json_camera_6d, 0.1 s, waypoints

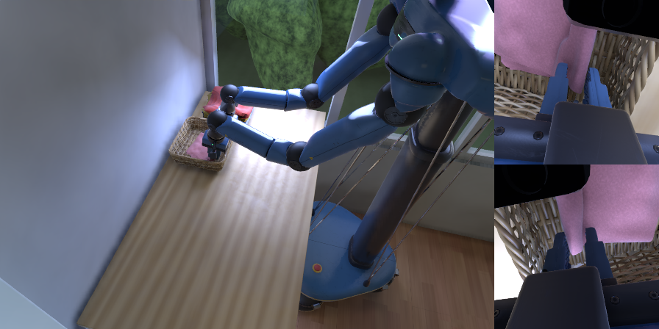R -111 -115 1419, -20 68 70, -95 -30 2, 22. L -134 -41 1355, -14 50 86, 96 29 -2, 22. Base. Camera 1036, 3 -66 -75
{"right": {"position": [-0.111, -0.115, 1.419], "rotation": [-0.220, 0.667, -0.712, -0.955, -0.298, 0.017], "gripper": 0.022}, "left": {"position": [-0.134, -0.041, 1.355], "rotation": [0.261, -0.816, 0.516, 0.956, 0.294, -0.018], "gripper": 0.022}, "base": [0.000, 0.000, 0.000]}

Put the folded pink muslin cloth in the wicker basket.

{"right": {"position": [-0.106, -0.127, 1.404], "rotation": [-0.220, 0.669, -0.710, -0.952, -0.306, 0.006], "gripper": 0.022}, "left": {"position": [-0.129, -0.053, 1.340], "rotation": [0.263, -0.816, 0.515, 0.953, 0.302, -0.008], "gripper": 0.022}, "base": [0.000, 0.000, -0.001]}
